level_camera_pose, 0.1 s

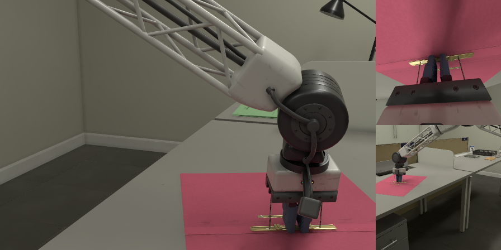R 169 311 646, -1 98 20, -100 0 -4, 10. Camera 1079, 0 24 97, 100 0 0
R542578412499598520400500496010

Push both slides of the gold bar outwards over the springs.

R542578412499598520400500496050
